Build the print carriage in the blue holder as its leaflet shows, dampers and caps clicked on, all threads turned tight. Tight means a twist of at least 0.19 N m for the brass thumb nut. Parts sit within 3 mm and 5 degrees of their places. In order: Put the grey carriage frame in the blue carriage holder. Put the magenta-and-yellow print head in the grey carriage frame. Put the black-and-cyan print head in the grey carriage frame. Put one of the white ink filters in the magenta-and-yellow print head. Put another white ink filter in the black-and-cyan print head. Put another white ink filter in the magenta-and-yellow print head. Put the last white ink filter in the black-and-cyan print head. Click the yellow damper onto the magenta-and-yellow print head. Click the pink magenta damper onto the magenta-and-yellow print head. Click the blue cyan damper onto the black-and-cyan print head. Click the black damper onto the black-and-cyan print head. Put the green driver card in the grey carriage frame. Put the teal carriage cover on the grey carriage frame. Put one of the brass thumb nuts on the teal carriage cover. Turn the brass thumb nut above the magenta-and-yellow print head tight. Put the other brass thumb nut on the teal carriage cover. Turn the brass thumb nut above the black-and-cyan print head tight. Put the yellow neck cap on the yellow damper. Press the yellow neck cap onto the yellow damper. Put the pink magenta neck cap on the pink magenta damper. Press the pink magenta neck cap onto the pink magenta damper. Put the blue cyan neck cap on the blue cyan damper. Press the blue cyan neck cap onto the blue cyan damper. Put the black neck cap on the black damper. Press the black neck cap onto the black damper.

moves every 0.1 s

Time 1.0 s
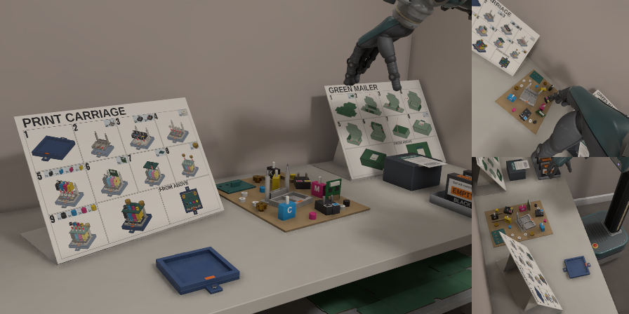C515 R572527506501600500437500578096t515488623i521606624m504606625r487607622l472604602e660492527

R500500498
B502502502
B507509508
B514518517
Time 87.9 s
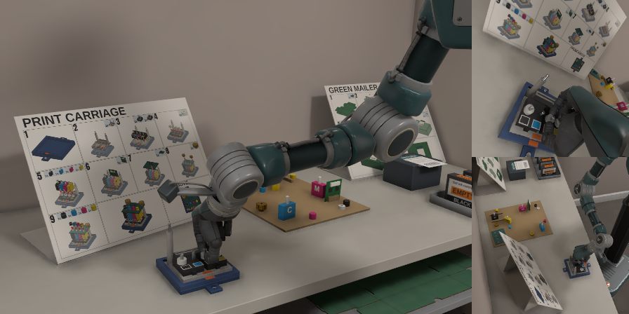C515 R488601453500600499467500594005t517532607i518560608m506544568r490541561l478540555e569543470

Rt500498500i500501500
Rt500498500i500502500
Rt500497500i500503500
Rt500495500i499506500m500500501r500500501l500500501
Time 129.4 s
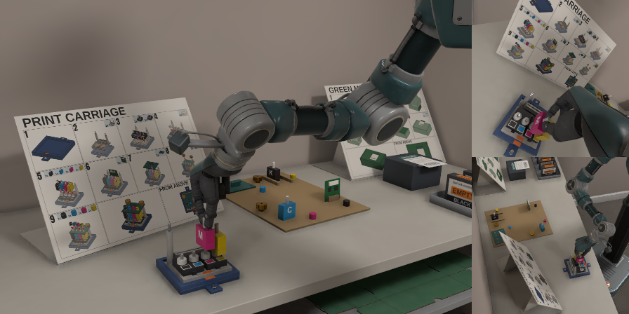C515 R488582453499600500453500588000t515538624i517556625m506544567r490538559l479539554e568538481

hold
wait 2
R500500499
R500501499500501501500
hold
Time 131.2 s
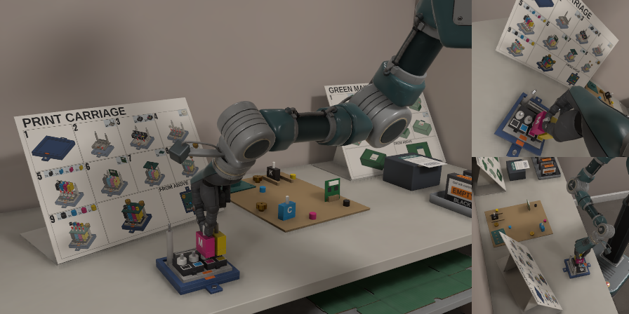C515 R488586453497600499454500589000t515538624i517556625m506544567r490538559l479539554e569539479

R503513501498500502500t501505499
R504513501
R503513500i501496499
hold
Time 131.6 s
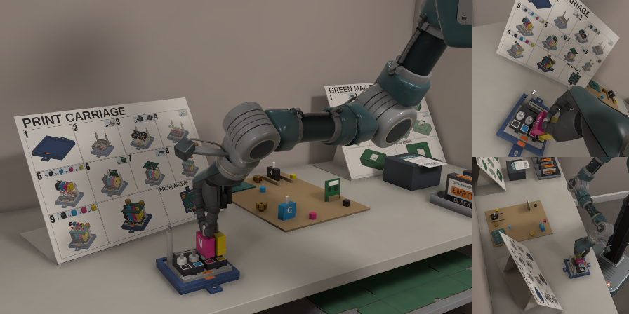C515 R488586453494600497454500589000t516538625i517556625m506544567r490538559l479539554e571539480

hold
R503515501499499499500t500503499
R503516502497499500500
R503518503497499500500
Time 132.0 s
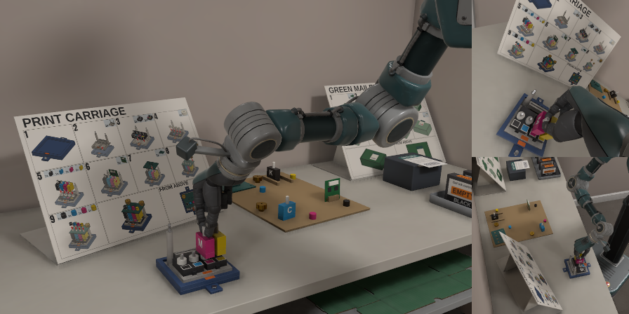C515 R488586453493600495453501588000t516538624i517556625m506544567r490538559l479539554e572539481

R503519502
R503520501499500498500
R503521501t500502499
R503521501500500498500
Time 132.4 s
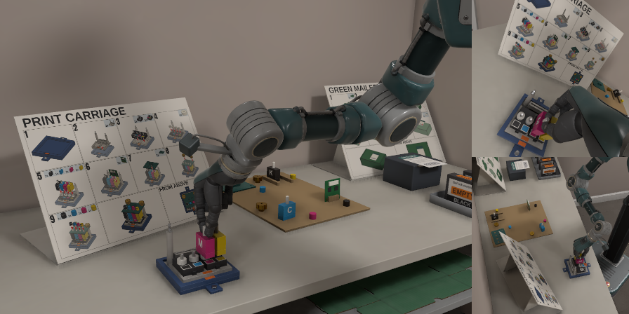C515 R488586453491599492453503588000t516537624i517555625m506544567r490538559l479539554e573539482

R503520500
R503516498502500496500i500499500
R502511497504500494500t500504500
R501506496506500494500t500502500
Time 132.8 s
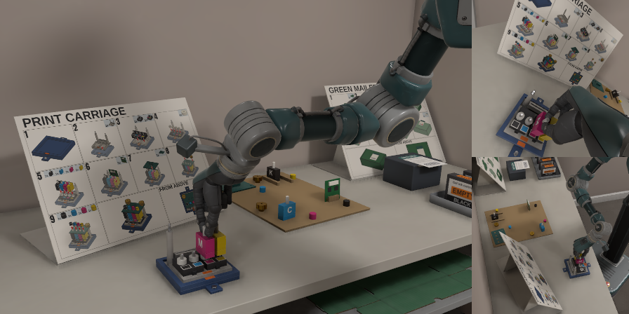C515 R488586454494600495453502588000t516536624i517554625m506544567r490538559l479539554e572539481

R500500496506500495500e488498496
R500497497
R501495498501500498500
R502495498
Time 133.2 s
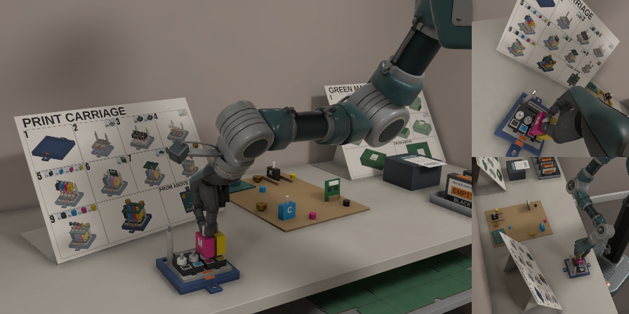C515 R488585453499600500453500588000t516536624i517556625m506544567r490538559l479539554e568539480

hold
hold
hold
R500501498
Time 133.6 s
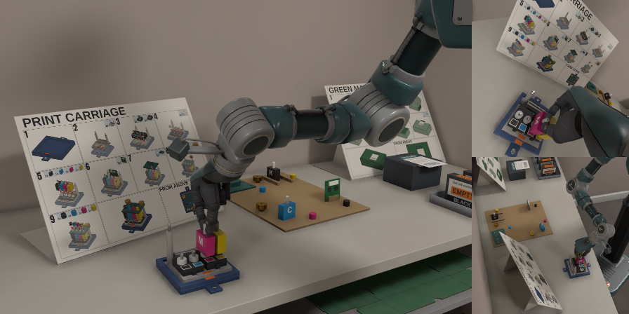C515 R488585453500600500453500588000t516536624i517556625m506544567r490538559l479539554e568539480

R500502498
R500502499501500500500
R500502499
hold
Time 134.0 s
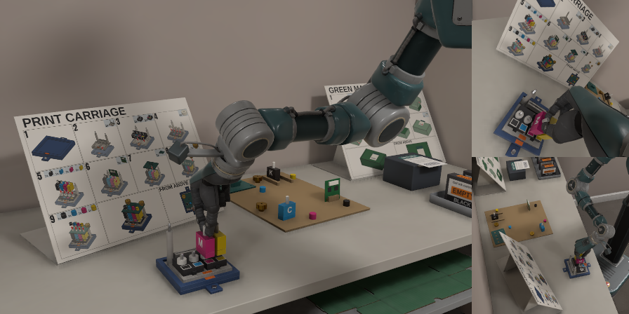C515 R488585453500600500453500588000t516536624i517556625m506544567r490538559l479539554e568539480

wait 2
Rt500501500i500499500
Rt499500500i500499500
Rt500499500i500501500
Rt500498500i500502500
Rt501497500i500503500
Rt501497500i500503500
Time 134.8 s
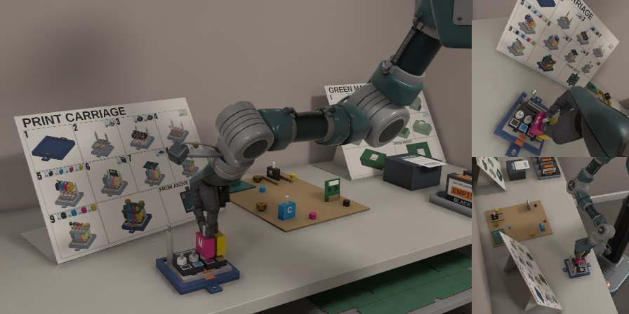C515 R488586453500600500453500588002t515534625i517558626m506544567r490538559l479539554e568539479

Rt500496500i499505500m500500502r500501503l500500502
Ri499505500r500500503l500500504
Rm500500502
Ri499502500m500500502r500501504l500500503
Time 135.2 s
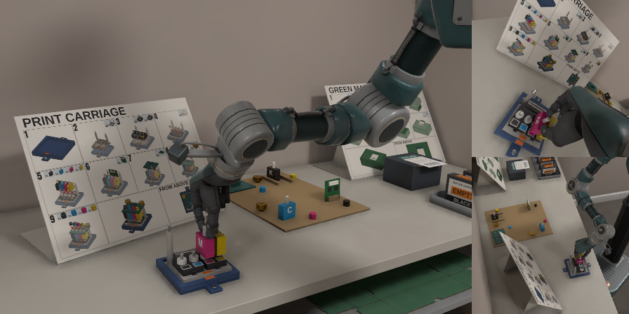C515 R488586453500600500453500588009t515530625i516563626m507544569r490538562l479539557e568539479

Rm500500502
Rm500500502l500500502
R501496499m500500502
R501490499m500500502r500501501
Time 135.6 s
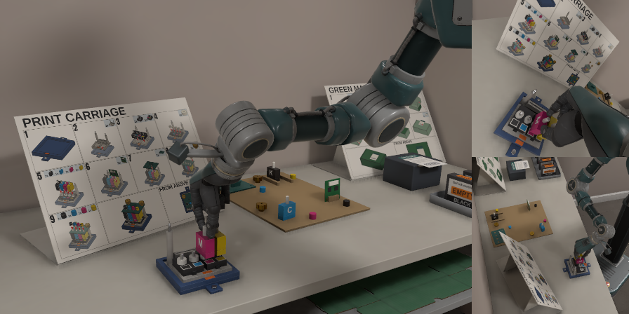C515 R488585453500600500453500588009t515530625i515564626m507544571r490539565l479539559e568539480

R504484504500501500500m500500502
R509480512500504500500m500500502
R517482524500508500500
R525488536500514500500e521495519
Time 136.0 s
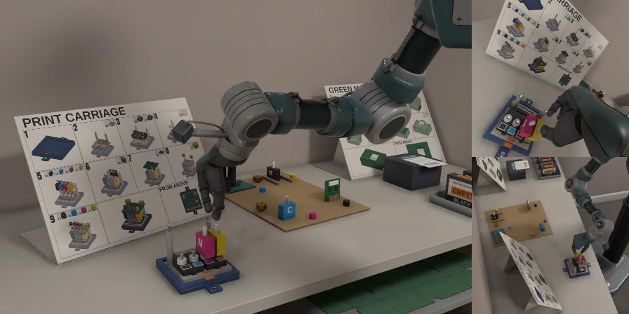C515 R492578458499600500459500591009t515530625i515564626m507544574r490540566l479539560e571538483

R530496544500518500500e526495521
R531501546500519500500e529495519
R531504545501518500500e530495516
R530505544501518500500e529494514
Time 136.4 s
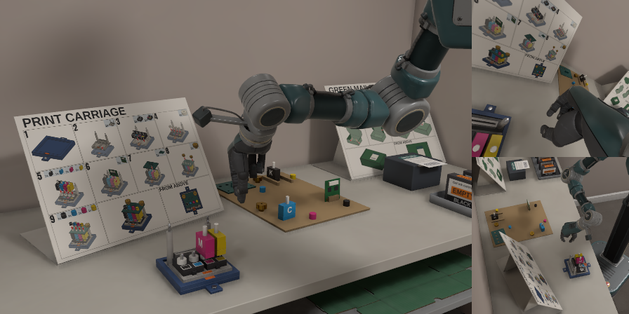C515 R505578478499600500484500599009t515530625i515564626m507544574r490540566l479539560e583535491

R530507545500519500500e528493513
R530507545500519500500e528492513
R531508545501518499500e526491512
R531509545501518499500e524491510
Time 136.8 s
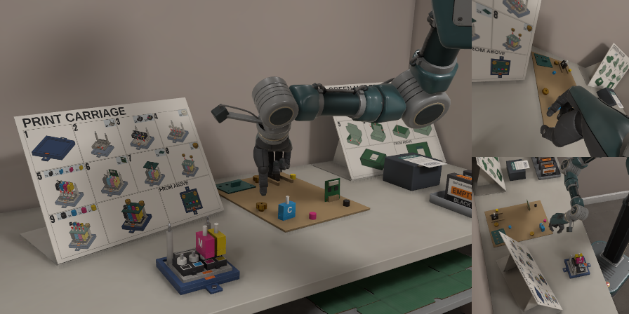C515 R518581497499600500511500599009t515530625i515564626m507544574r490540566l479539560e595532496

R529510543500518500500e522491508
R526511539500516500500e519492507
R522512532501513500500e514494505
R516513523501508500500
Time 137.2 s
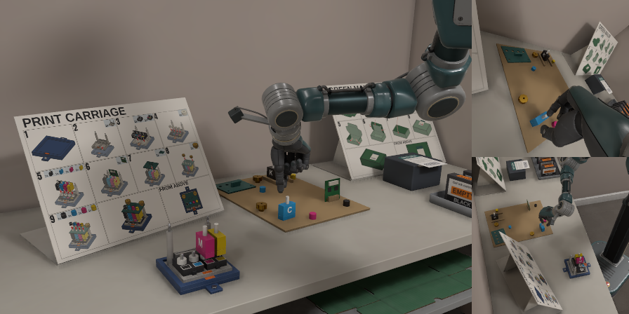C515 R530586514500600500534500594009t515530625i515564626m507544574r490540566l479539560e603529499

R511512514501504500500
R505510506
R501507500
R500503498500500500500
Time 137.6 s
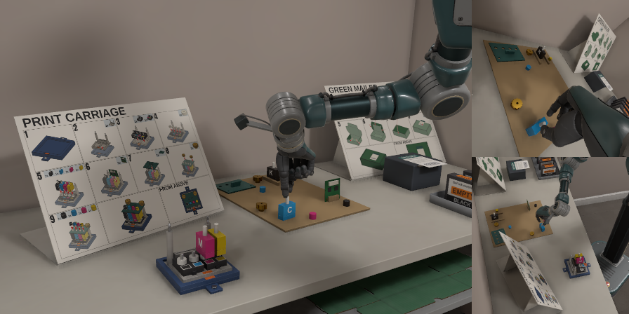C515 R532591518500600501537499593009t515530625i515564626m507544574r490540566l479539560e605529498

hold
hold
R501503498
R501507498
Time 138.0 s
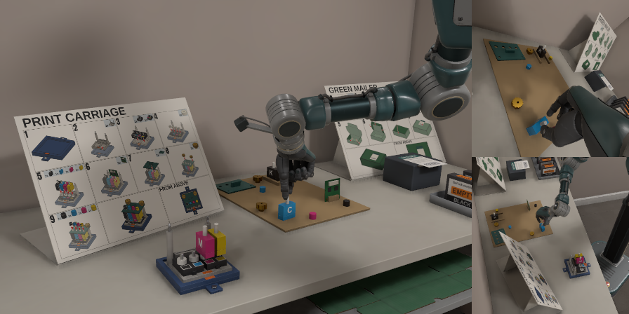C515 R533592518500600500537500593009t515530625i515564626m507544574r490540566l478539560e605529498

R501509498
R501507498500499500500
R501505499
R500503499500500500500
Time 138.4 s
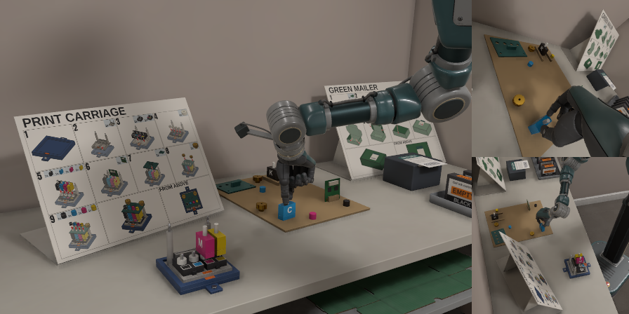C515 R533595518500600500537500593009t515530625i515564626m507544574r490540566l479539560e605530497

hold
hold
hold
Rt500506500i501494500
hold
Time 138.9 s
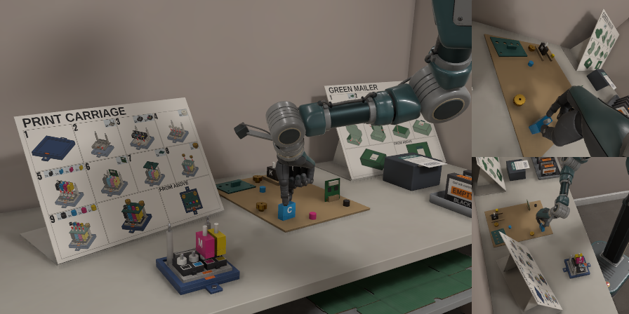C515 R532595518500600500537500593005t515532625i516561626m507544574r490540566l478539560e605530497

Ri501494500
Rt499505500i500494500
Rt499505500i500494500
Rt500503500i500496500
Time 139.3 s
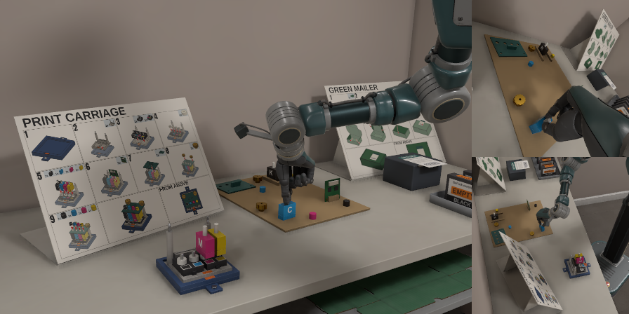C515 R532595518500600500537500593000t515536625i516556627m507544574r490540566l478539560e605530497

Rt501505498i501495498
Rt502509496i502491496m500500498r500500498l500500498
Rt501512495i502488495m500500497r500500497l501500497
Rm500500497
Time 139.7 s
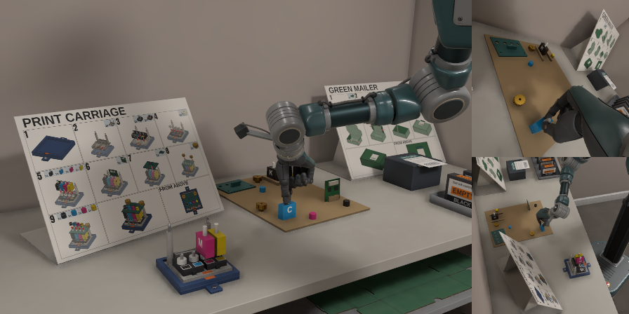C515 R532595518500600500537500593000t515537624i516555626m507544572r490540564l479539557e605530497

Rt501512496m500500497r500500497l501501497
Ri502488496m500500497r500500497
Rm500500497l500500498
Rm500500497r500500497l500500498
hold
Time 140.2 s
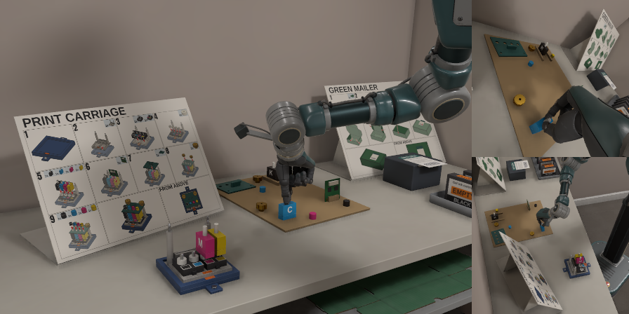C515 R532595518500600500537500593000t515537624i516555626m507544567r491540560l479540554e605530497

Rm500500498r499498499l500501498
Rr499498499
hold
Rr500499500
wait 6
R501494499
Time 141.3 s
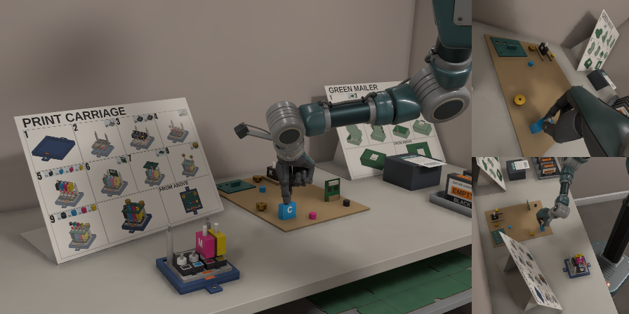C515 R532595518500600500537500593000t515537624i516555626m507544566r490538559l479541552e605530497

R500488497
R494481490500497500500
R488476481500494500500
R482475473500489500500e491498504
